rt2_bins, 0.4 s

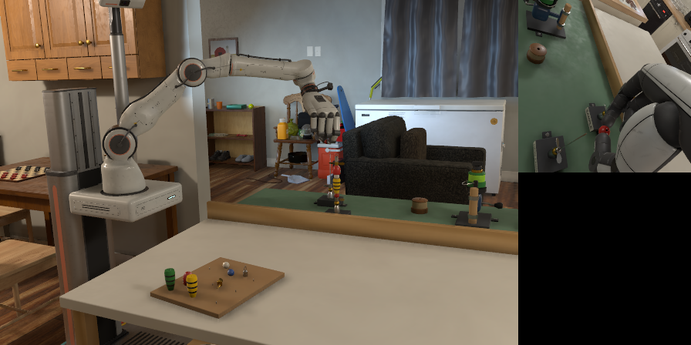R 698 374 229, 0 -2 -100, 80 -60 1, 2, tips 24 49 154, 26 82 156, 9 62 95, -14 59 84, -31 58 76. Base. Camera 1377 -1389 535, -47 86 -21, 88 47 -3

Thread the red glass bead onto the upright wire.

0 128 129 127 128 128 128 255 128 128 128 128 128 128 128 128 128 128 128 128 128 128 128 128 128 128
